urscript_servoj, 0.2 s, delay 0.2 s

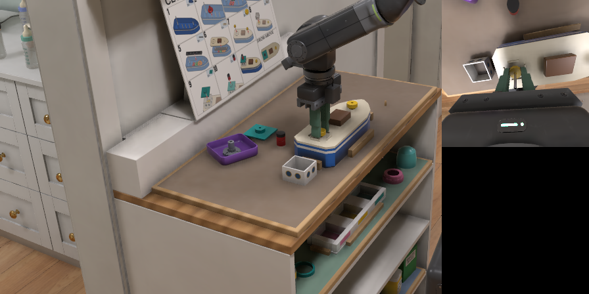R joints 7 24 96 0 60 7, 467 -112 91, 0 0 -100, -23 -97 0, 23. Torso joints 366. Base. Camera -49 1303 857, 43 -77 -47, -89 -44 -8
servoj([0.1147, 0.4238, 1.6732, 0.0037, 1.0469, 0.1195])
rq_move(201)
set_torso([0.366])
set_base([0.000, 0.000, 0.0000])

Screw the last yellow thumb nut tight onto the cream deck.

servoj([0.1151, 0.4238, 1.6716, 0.0053, 1.0468, 1.0179])
rq_move(255)
set_base([0.000, 0.000, -0.0002])
